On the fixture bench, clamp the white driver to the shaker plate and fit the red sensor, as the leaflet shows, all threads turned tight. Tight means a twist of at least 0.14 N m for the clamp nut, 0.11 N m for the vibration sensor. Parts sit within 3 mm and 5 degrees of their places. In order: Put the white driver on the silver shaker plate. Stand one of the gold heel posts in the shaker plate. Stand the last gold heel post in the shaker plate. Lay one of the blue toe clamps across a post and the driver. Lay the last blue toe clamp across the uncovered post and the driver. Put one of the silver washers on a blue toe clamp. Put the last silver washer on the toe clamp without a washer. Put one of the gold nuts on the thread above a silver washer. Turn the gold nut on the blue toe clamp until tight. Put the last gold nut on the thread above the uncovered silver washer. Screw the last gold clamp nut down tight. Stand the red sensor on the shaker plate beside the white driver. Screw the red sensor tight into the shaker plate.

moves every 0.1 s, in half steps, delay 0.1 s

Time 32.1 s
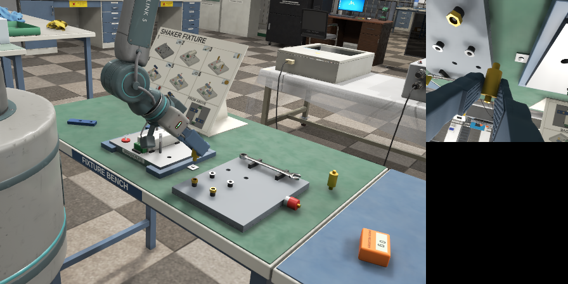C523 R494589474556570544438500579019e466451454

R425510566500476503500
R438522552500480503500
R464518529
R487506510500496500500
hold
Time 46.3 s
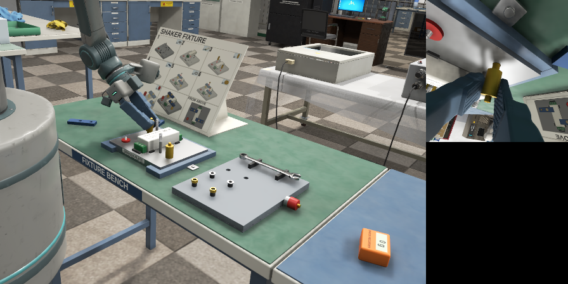C523 R466595519568570479532498595019e416468486

R496506500494500479500
R493506498494498479500
R495504498497498486500
hold
R499498498500500500500
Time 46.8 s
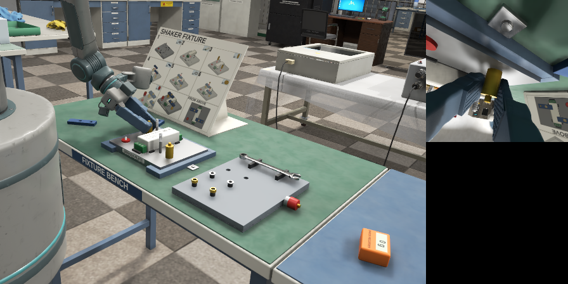C523 R465597519578558476531498595019e412476489

hold
R499498498500500500510
R499498498500500500509
hold
hold
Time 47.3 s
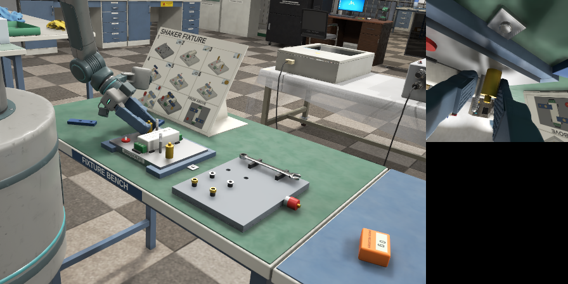C523 R465597519578557476531498595028e412477489

hold
hold
hold
hold
R502498495
hold
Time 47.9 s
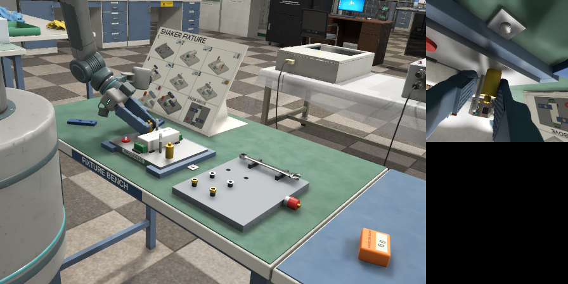C523 R465597519578558476531498595028e412477489

R502498495
hold
hold
R501496497
R498490501501500502500
